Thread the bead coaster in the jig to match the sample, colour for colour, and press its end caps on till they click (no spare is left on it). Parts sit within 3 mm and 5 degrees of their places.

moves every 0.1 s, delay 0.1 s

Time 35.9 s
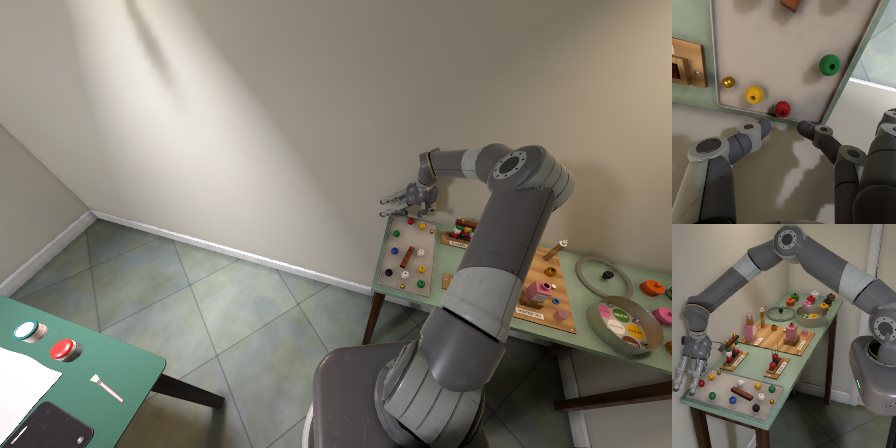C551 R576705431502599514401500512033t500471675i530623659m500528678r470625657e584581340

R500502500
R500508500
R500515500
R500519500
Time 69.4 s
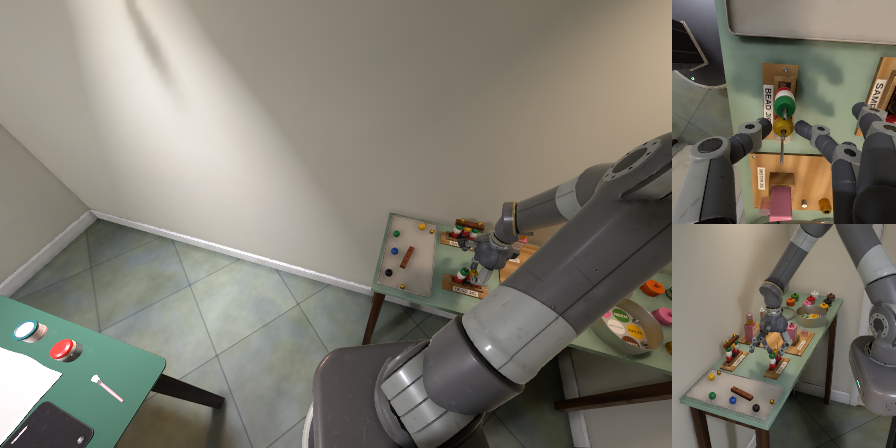C551 R615700361500600500529500596029t500472676i530595676m500525679r470595676e593552306

R500499500i500520489r500519489
R500493500i500522486r500523485
R497486500500499500500i500515489m500501500r500517488
R486484502500493500500i500511491r500511492
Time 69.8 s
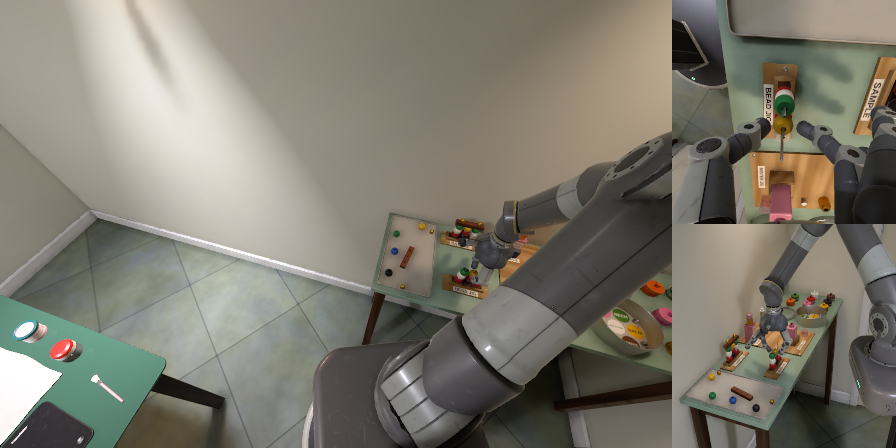C551 R615698361500600500529500596033t500470676i530615665m500527678r470615664e592551305

R474486505500486500500r500506495
R462494514500483500500i500504497r500503497e489494505
R455500525500482500500i500502498e490500515
R452504531499482500500i500501499e489505523
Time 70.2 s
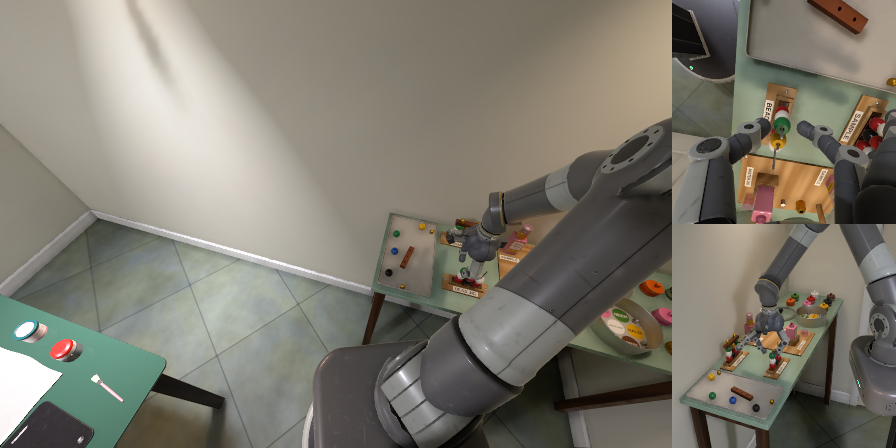C551 R602693366500600500508500600033t500470676i530624657m500527678r470623658e588547305

R454505533499483500500
R455506534500484500500
R457507536501484500500
R459508539501484500500
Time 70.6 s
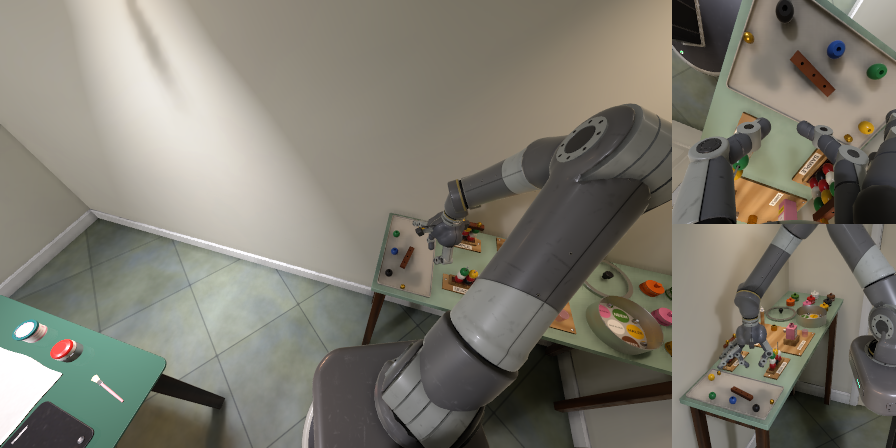C551 R581696380501600500482501598033t500470676i530624657m500527678r470624657e582550316

R461509541500484501500
R464509544500484501500
R469510546501485500500
R478511546501487500500
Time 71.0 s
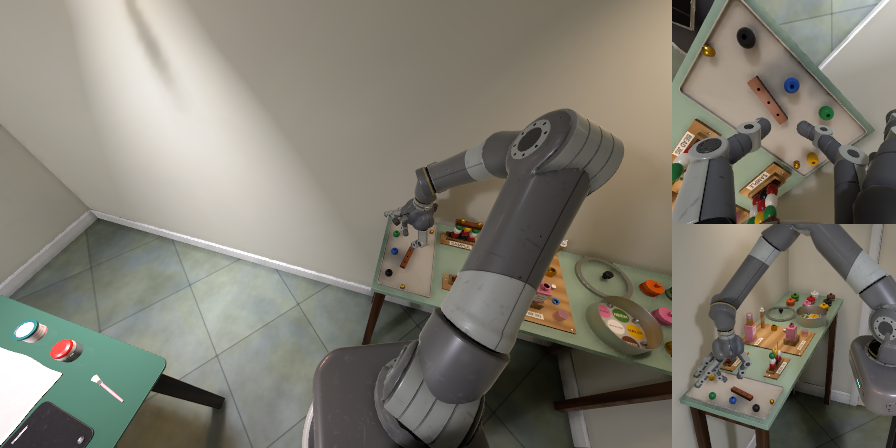C551 R565700398500600499459501591033t500470676i530624657m500527678r470624657e577559329

R488511542501488500500e497530524
R496510530501492500500e501524516
R500508516501496500500
R501504506
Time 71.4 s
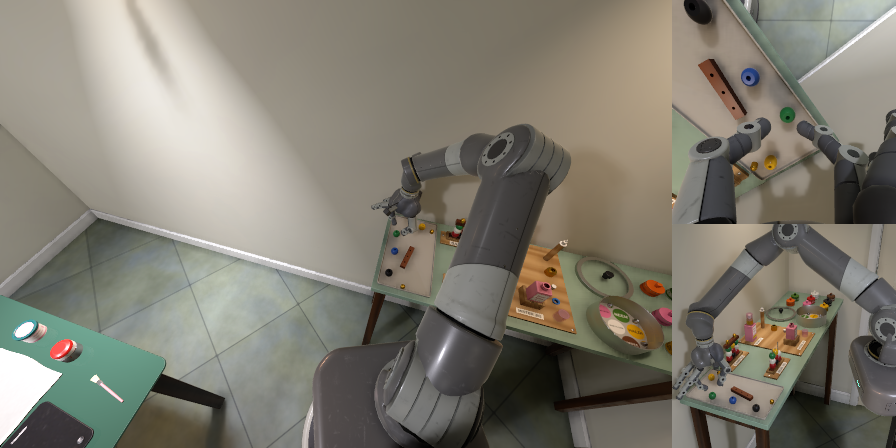C551 R560704413500600499446501584033t500470676i530624657m500527678r470624657e575571340

hold
hold
hold
R501508500
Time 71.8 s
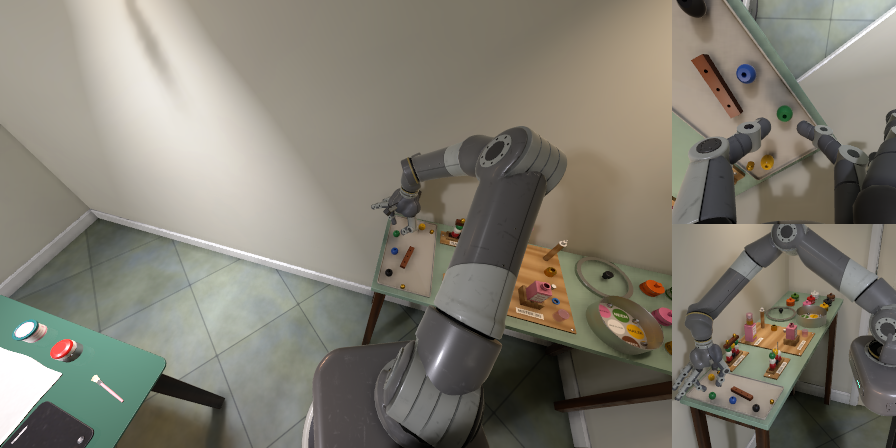C551 R560705415500600500445500584033t500470676i530624657m500527678r470624657e575572341

R501516500
R500519500
R500517500
R500514499
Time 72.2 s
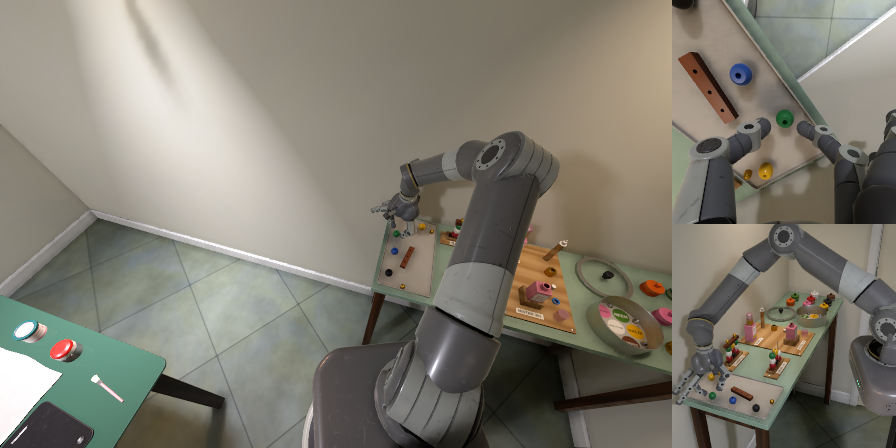C551 R560711415500600500445500584033t500470676i530624657m500527678r470624657e575576343

R500511499t500504500m500497500
R500507500t500505500m500496500
R499504500m500496500
R500502500t500505500m500496500
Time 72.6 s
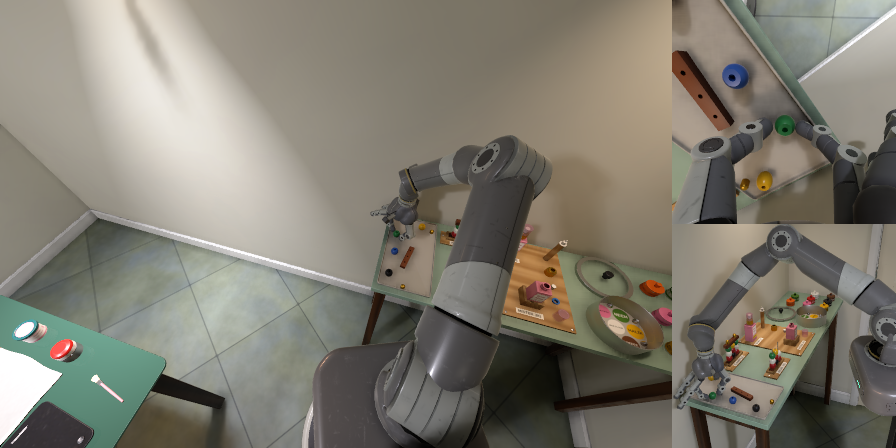C551 R560716415500600500445500584027t500474676i530624657m500525678r470624657e575579344

R500501500t500504500m500496500
Rt500501500m500498500
Rt500504498i500497503m500492497r500497503
R500499500t500507497i500493506m500487495r500494505
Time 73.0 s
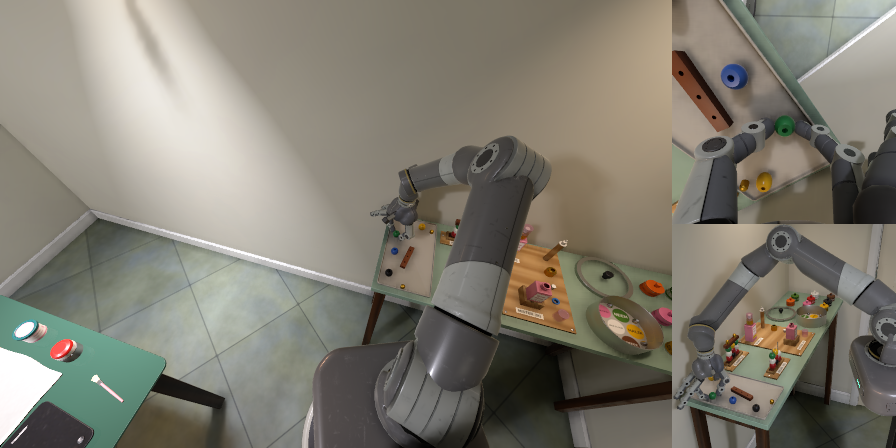C551 R560716415500600500445500584024t500476676i530624657m500524678r470624657e575579345

R500493500t500509497i500493506m500486495r500493506
R501486498500501500500t500509497i500492506m500486495r500492506
R504476488500505500500i500492506r500492506
R509468478500508500500i500492506r500492506
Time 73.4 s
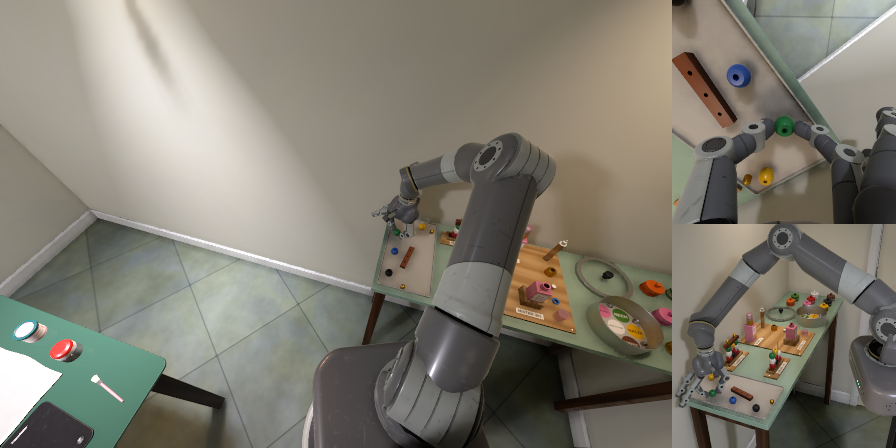C551 R561712414500600500446500584022t500477675i530616664m500522677r470616663e575577343

R517466471500511500500i500492505r500492505
R526469467499513500500i500492505r500492505
R532474465499513500500i500492505r500492505e514472467
R534478465499513501500i500492505r500492505e514475466
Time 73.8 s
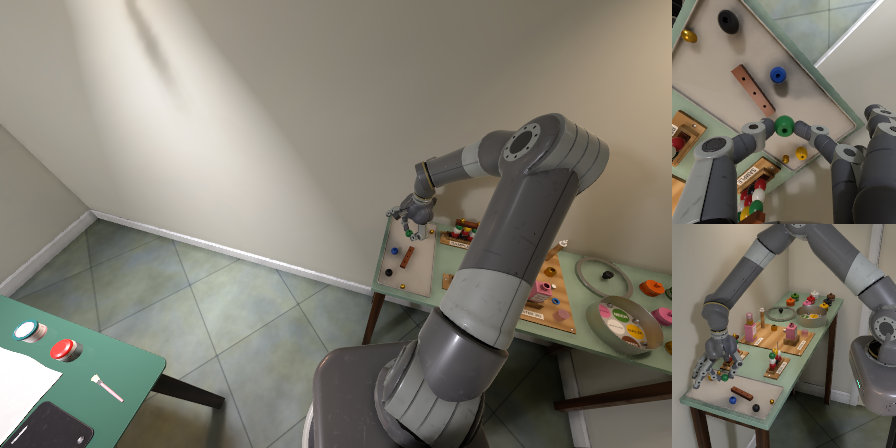C551 R569698401501600501462500592022t500477675i530606670m500522677r470607670e577562332

R536481464499513501500i500493504r500492504e511478468
R537482465499513500500r500493504e509480469
R539484466499513500500r500494503
R540486467499513500500
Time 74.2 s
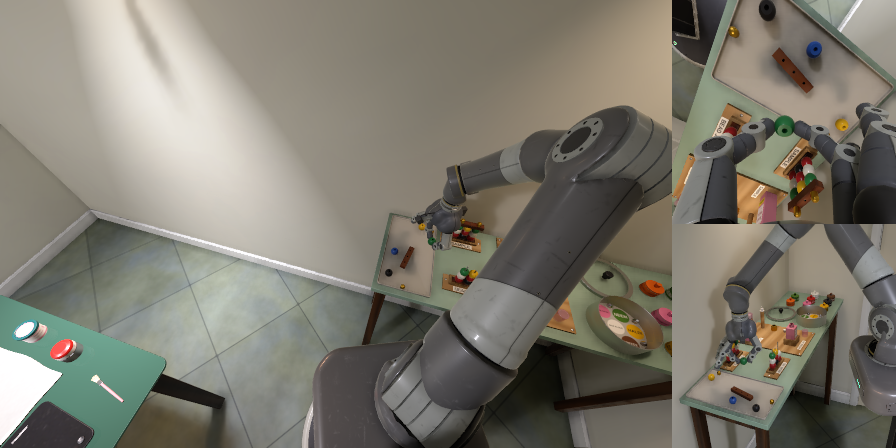C551 R586690386500600500481500598022t500477675i530599675m500522677r470598675e583551317

R540488467499514500500i500498501
R540490467500514500500
R542492467500514500500
R542494468499514500500
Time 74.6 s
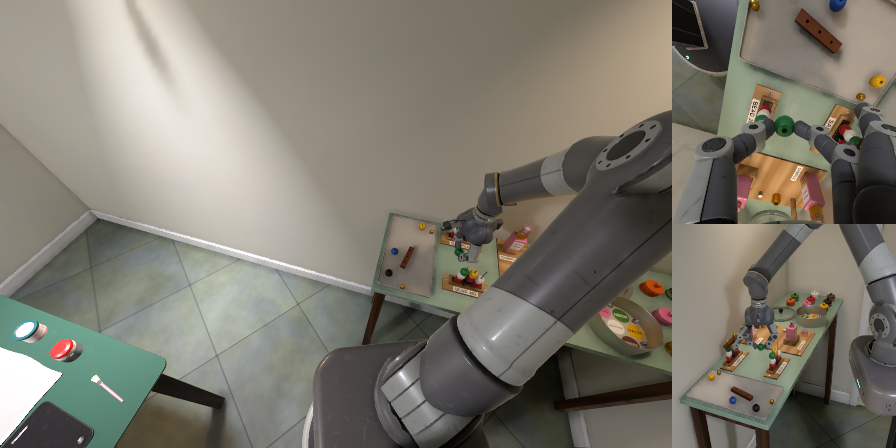C551 R603685371500600501502499600022t500477675i530597676m500522677r470595676e586545305

R539497472499515500500
R535501476500515500500
R524504485500512500500
R514506493499508499500
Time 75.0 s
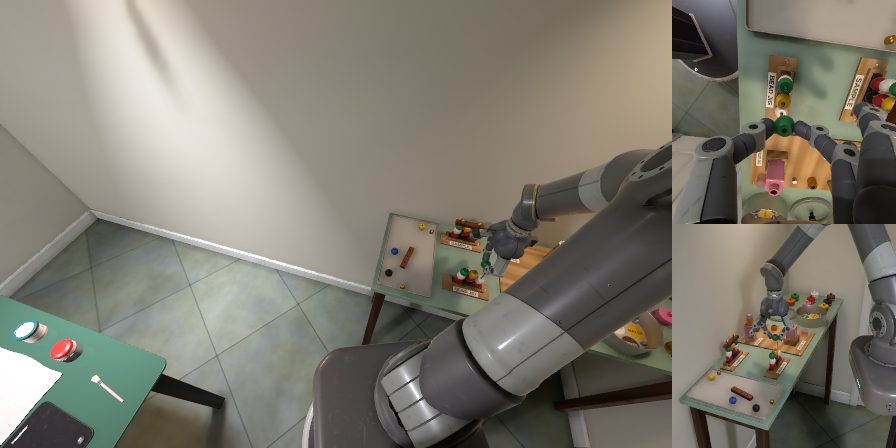C551 R620684359500600500524500597022t500477675i530597676m500522677r470595676e589544297

R505505499
hold
R500500500500500500500
R500499500
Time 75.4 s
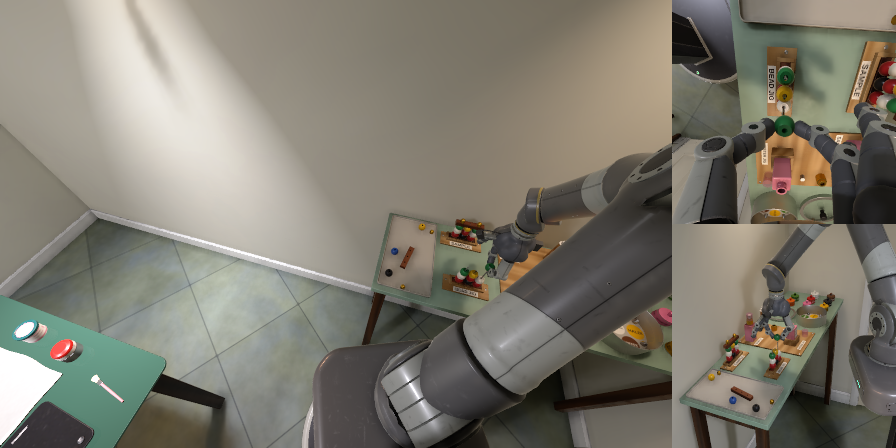C551 R622686359500600500529500596022t500477675i530597676m500522677r470595676e590545298

R500500500
R499502499
R499505498
R500507499
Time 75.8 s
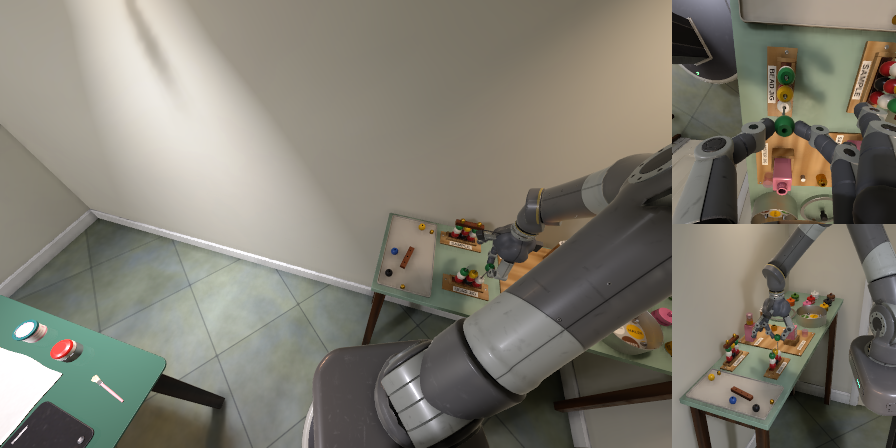C551 R622686358500600500529500596022t500477675i530597676m500522677r470595676e590546298

R500507500
R500507501e505505501
R500509500e506506502
R500514500e506508505
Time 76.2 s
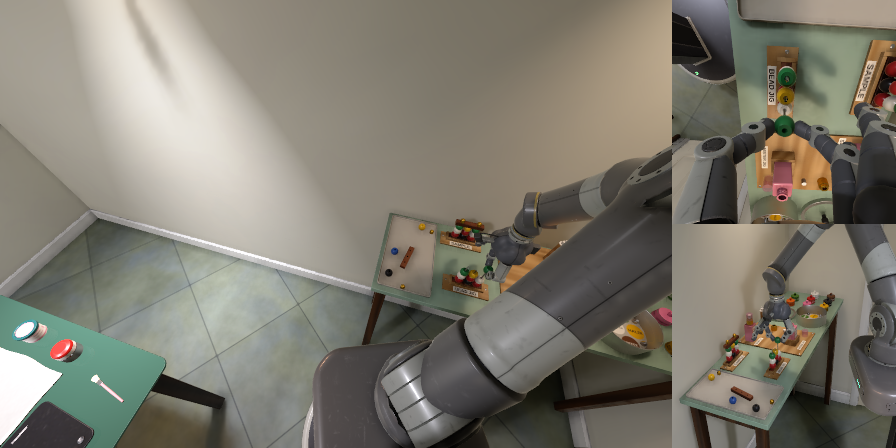C551 R622689358500600500529500596022t500477675i530597676m500522677r470595676e592547299

R500519500e507510508
R500520500e507510508
R500517500t500507498m500490497e506509507
R500511500t500502499m500496499e504506504
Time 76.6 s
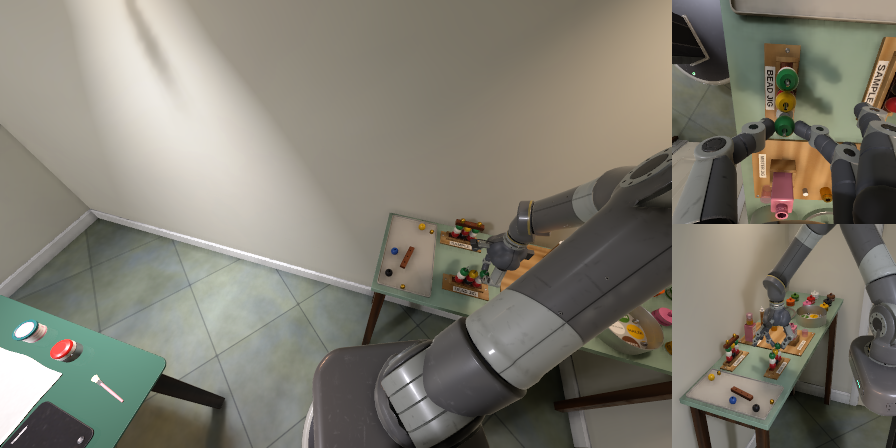C551 R622697358500600499529500596022t500477675i530597676m500522677r470595676e595551302

R499505500t500499500m500501500e502503502
Rt500498500m500502500
R500500499t500497500m500503500
Rt500497500
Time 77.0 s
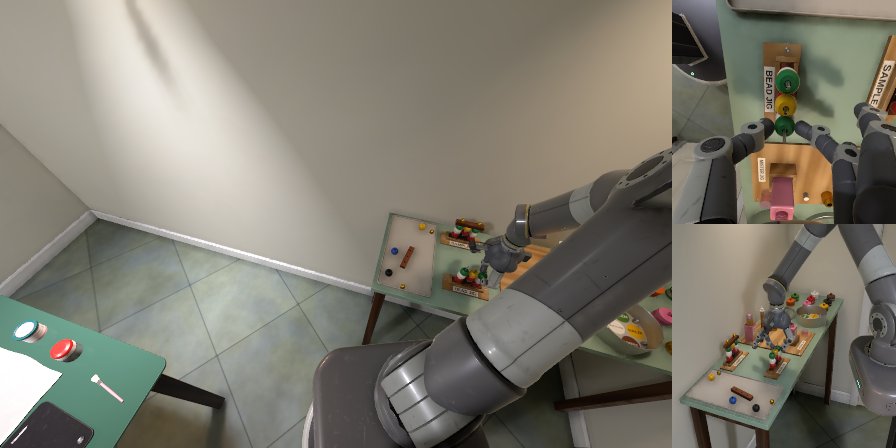C551 R622699358500600500529500596026t500475675i530597676m500524678r470595676e596553303

R500500500t500497500i500502499r500502499
R500499500t500495500i500514492m500503500r500515492
R500492500t500487500i500517490m500512500r500522487
R497485502t500480500i500516490m500520500r500522486
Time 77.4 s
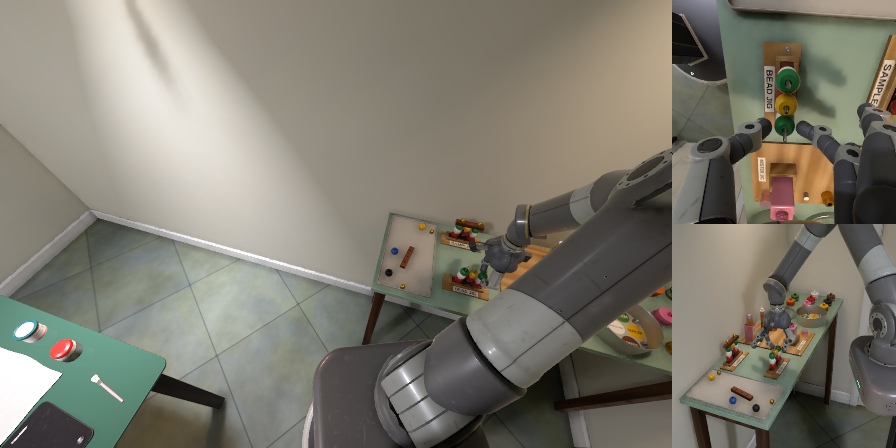C551 R622699358500600500529500596033t500471676i530604672m500527678r470603673e596553303

R484484509500503500500t500474500i500513491m500526500r500514490
R468489517500505500500t500472500i500510492m500527500r500509493
R456496525500506500500t500477500m500522500
R448502528500506500500i500505496r500503497
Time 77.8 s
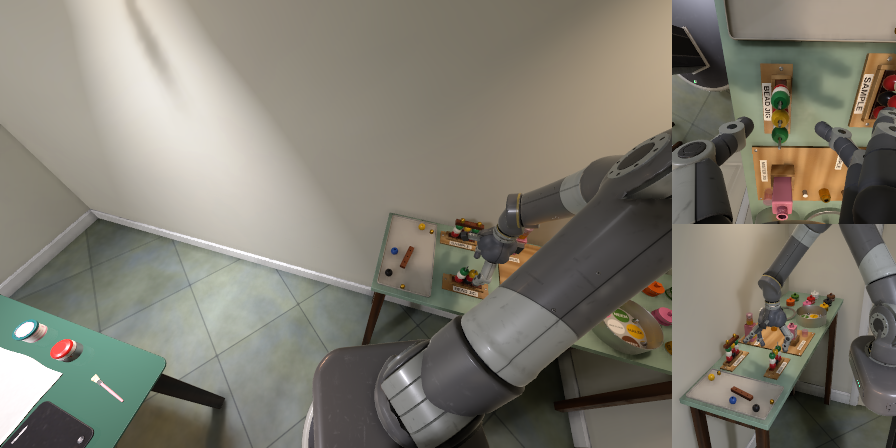C551 R612693364500600500533500594089t500443676i530620661m500556678r470622660e591549304

R447506530500505500500i500504496r500503497
R446508530500505500500r500503497e480504527
R446510530500506500500r500504496
R448511529501506500500
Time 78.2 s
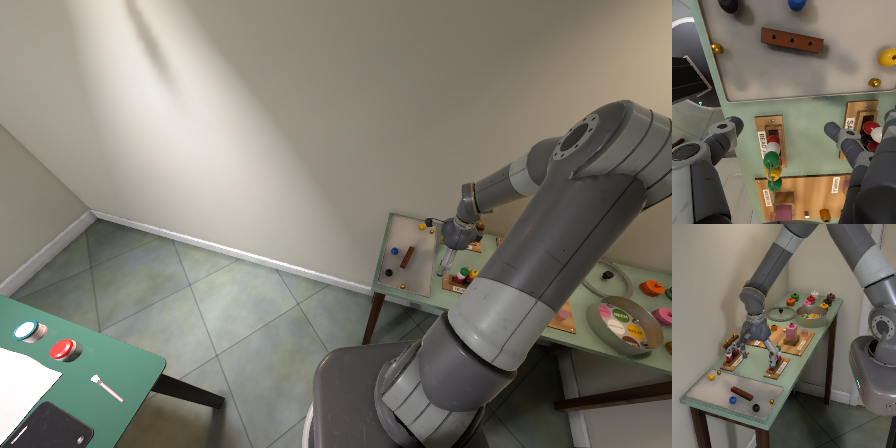C551 R589696376501600500542500591108t500433676i530624658m500565678r470621660e581549315

R451513527501505500500r500505496
R457514523501505500500t500499500
R472515515r500503497
R487513507500502500500
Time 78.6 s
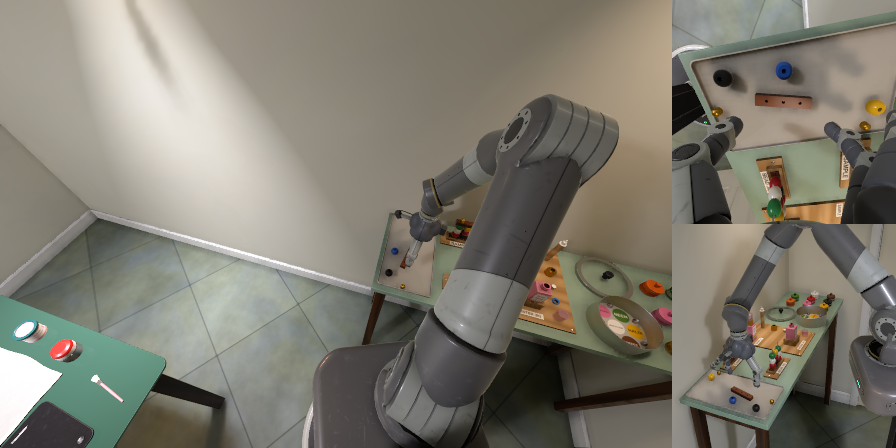C551 R569702387501600500549499587109t500433676i530624657m500565678r470625657e570553327

R496507502
R500502500
hold
hold
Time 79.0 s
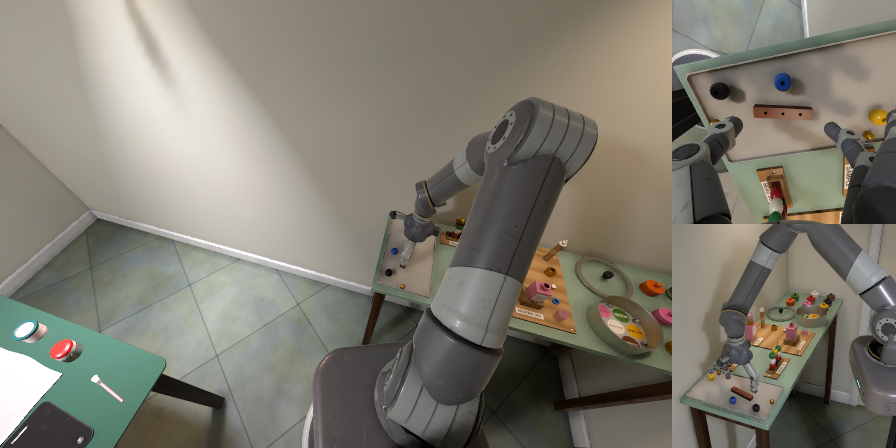C551 R567705388501600500550499586109t500433676i530624657m500565678r470625657e568555331

R500508500
R500516499
R500520499
R500518500
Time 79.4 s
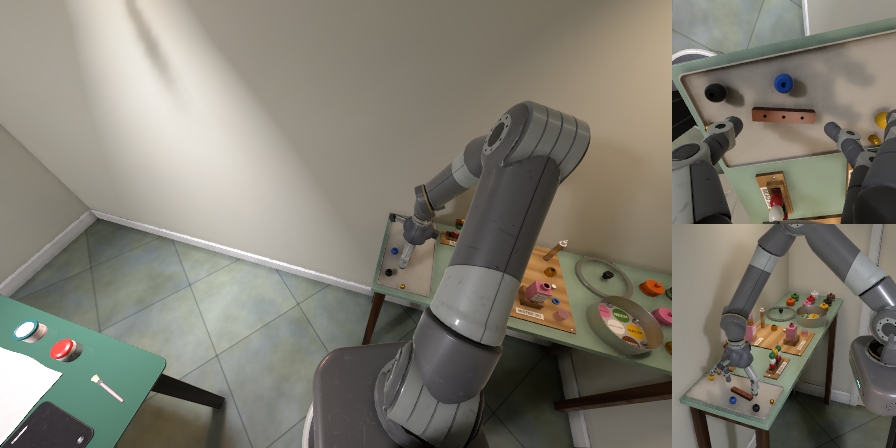C551 R567710388501600500550500586109t500433676i530625657m500565678r470625657e568557333

R500514500
R500510500t500504500m500496500
R500507500t500512500m500488500
R500505500t500508500m500496500
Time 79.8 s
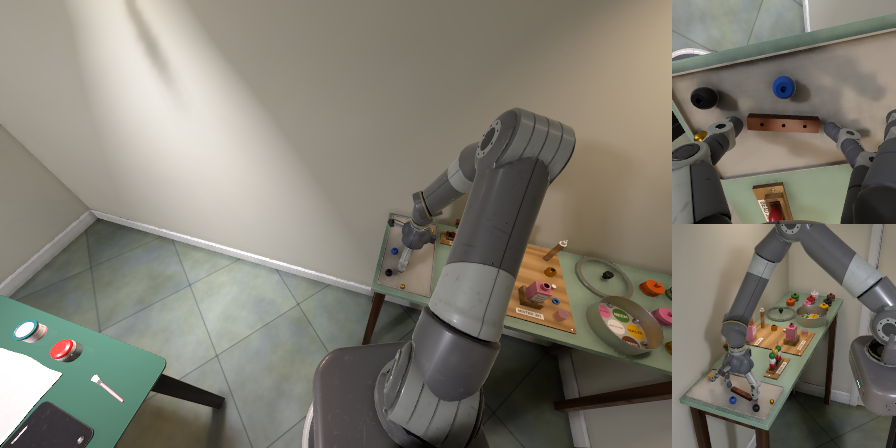C551 R567716388501600500550500586106t500434676i530625657m500564678r470625657e569562336

Rt500503500i500499501m500496500r500498502
Rt500505500i500494505m500490500r500493506
Rt500509500i500493506m500481500r500493506
Rt500510500i500492506r500492506
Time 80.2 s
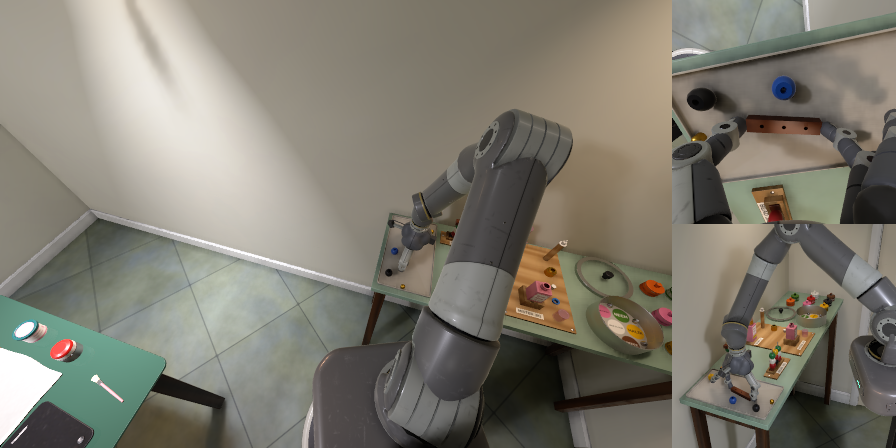C551 R567716388501600500550499587096t500439676i530622659m500558678r470621660e569562337

R500499500t500514500i500492506m500481499r500492506
R500493500t500515500i500492506r500492506
R501485499500502500500i500492505r500492505
R505474496500508500500i500492505m500481499r500492505
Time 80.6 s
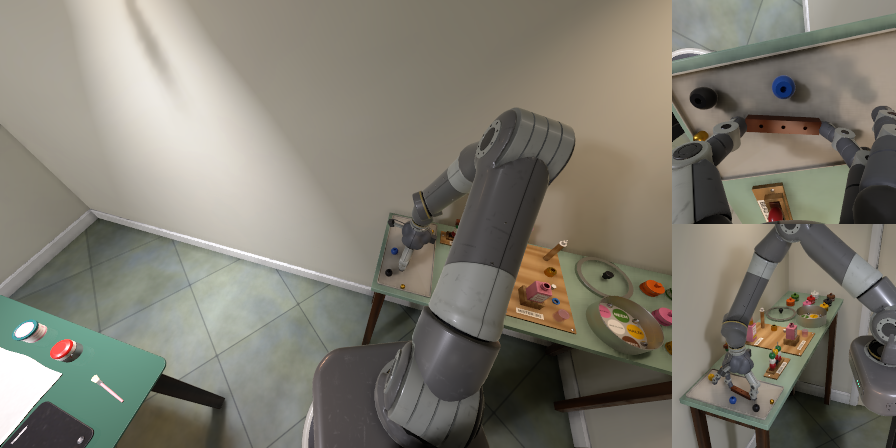C551 R567714388501600500550499586094t500439676i530612667m500557678r470612667e568562336

R511466493500514500500i500492505r500492505e503476477
R519463488500519500500i500492505r500492505
R526466483500522501500i500492505r500492505
R530471480500524501500i500492504r500494503
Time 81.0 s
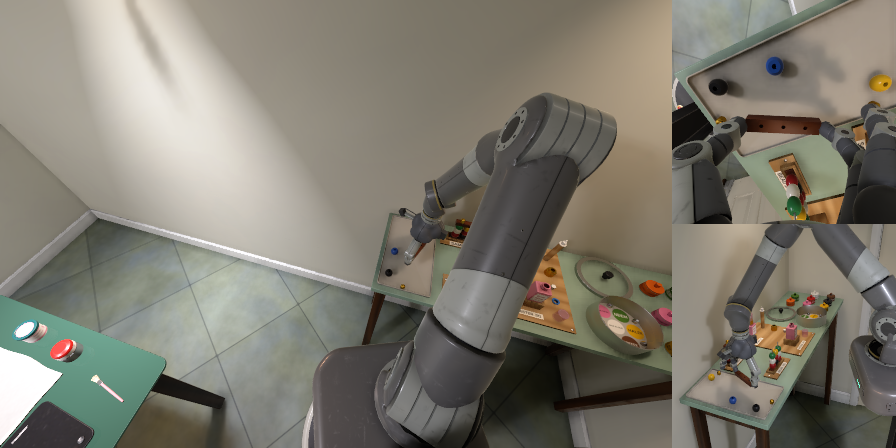C551 R573700384501600501569499572094t500439676i530603673m500557678r470602673e569552327

R533474479500524500500
R535478477499524500500
R535481477499524500500i500498501r500497501
R536484476499525500500
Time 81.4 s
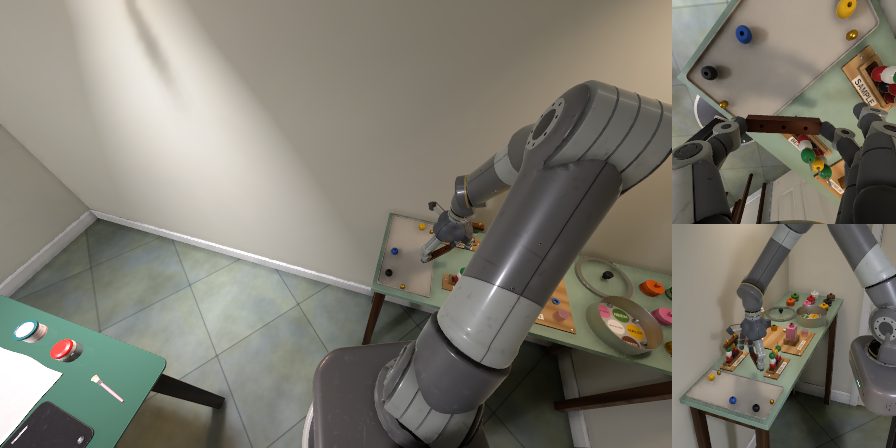C551 R588689375501600500591499542094t500440676i530596676m500557678r470597675e570543316

R536486476500525500500
R536489476500525500500
R535491477500525500500
R532496480500525500500
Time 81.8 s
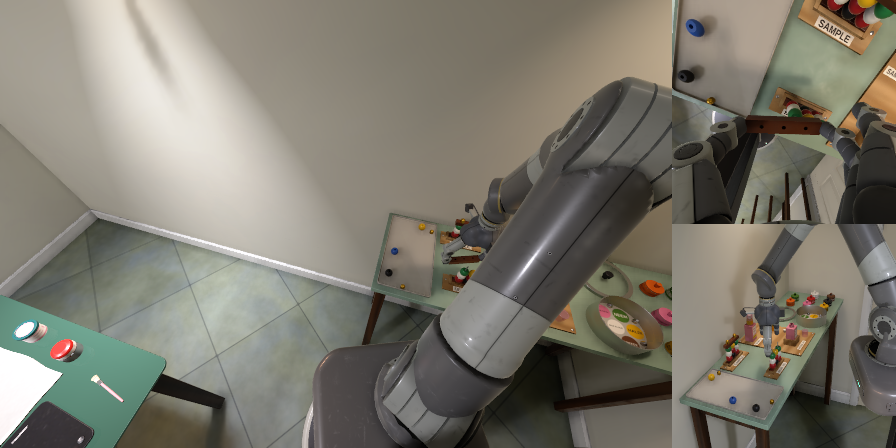C551 R604683364500600500600500505094t500440676i530595676m500557678r470595676e571539309

R527501483499523500500
R517505489499518500500
R508506495500511499500
R502504498500505499500
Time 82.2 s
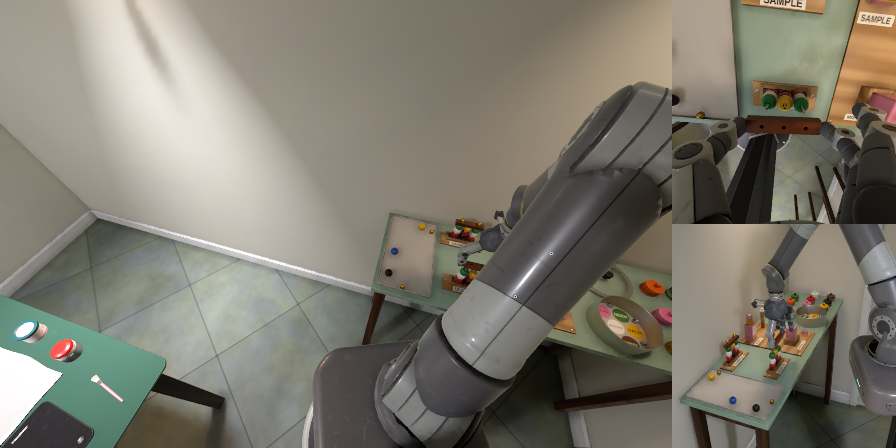C551 R614684358500600500596500473094t500440676i530595676m500557678r470595676e574540307

hold
hold
hold
R500501505
R501501509499500500500e503504504
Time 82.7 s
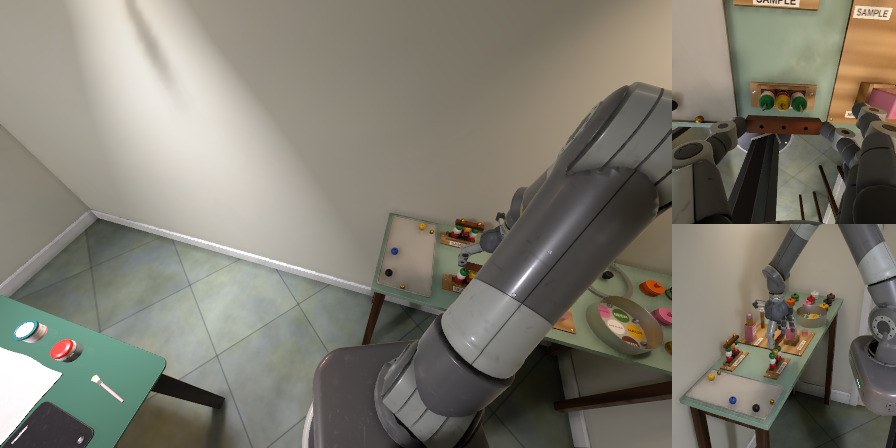C551 R614685358501600500596499471094t500440676i530595676m500557678r470595676e574540308

R501501508
R501502505
R500504502500500499500
R500505501
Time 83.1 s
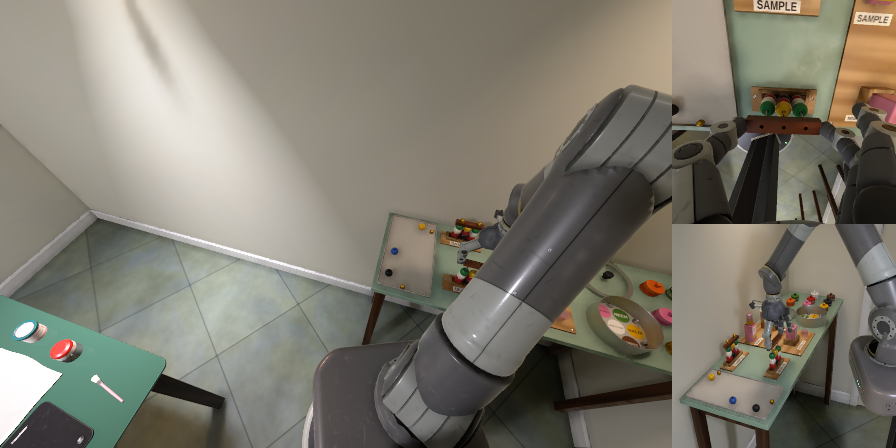C551 R614685361501600499596499471094t500440676i530595676m500557678r470595676e575542309

R500505500
R500504499
R500504499
R500504500
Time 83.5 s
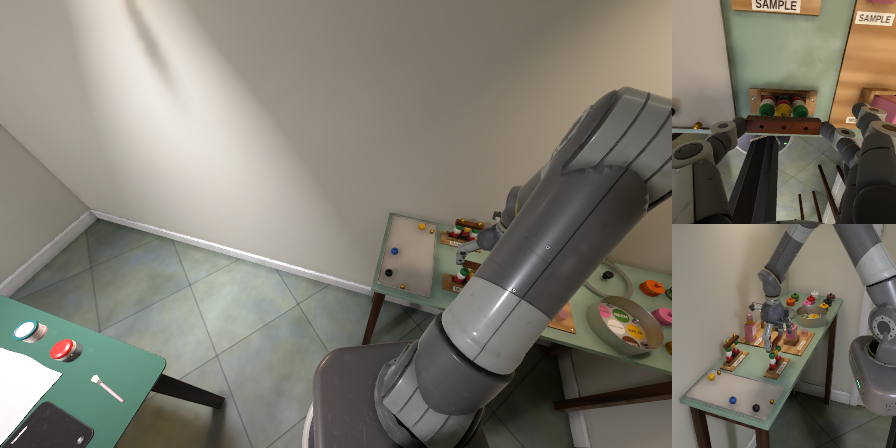C551 R614687361501600499596498471094t500440676i530595676m500557678r470595676e575543311

R500505500
R500507500
R500508500
R500507500
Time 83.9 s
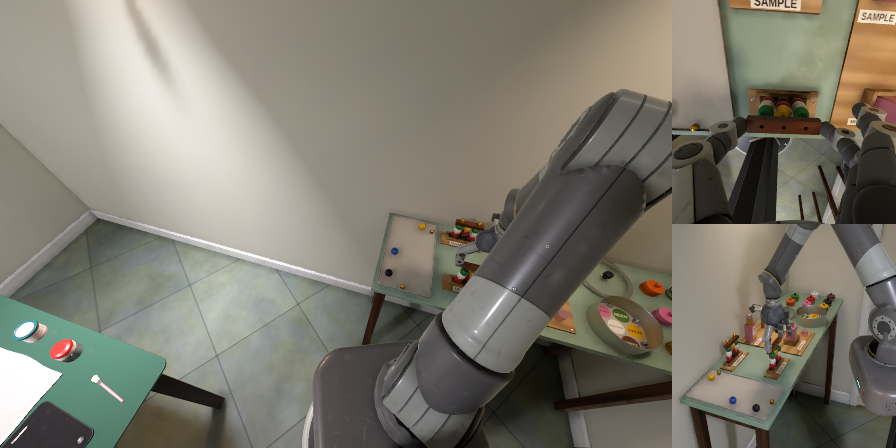C551 R615690361501600499596498471094t500440676i530595676m500557678r470595676e576544312

R500506500
R500506500t500510500m500485499
R500505500t500503500m500495500
R499503500t500499500m500501500
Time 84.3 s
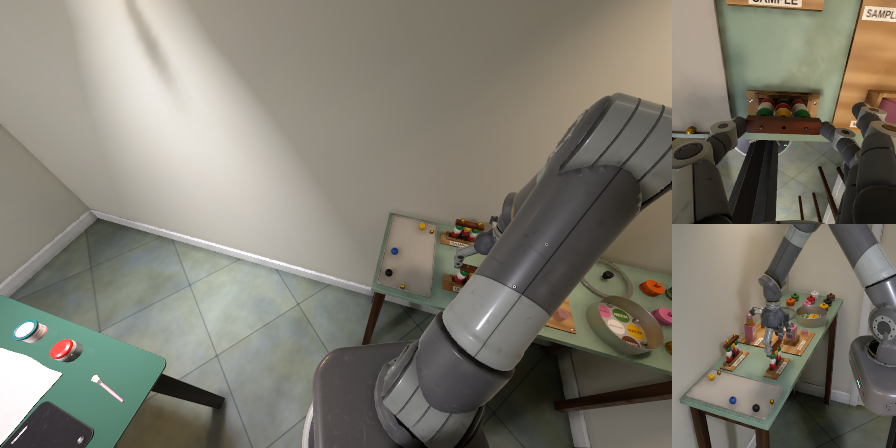C551 R615693361501600499596498471094t500440676i530595676m500557678r470595676e577545313

R499501500t500501500m500499500
Rt500501500m500499500
Rt500488500i500528482r500530481
Rt500492501m500493500r500527483
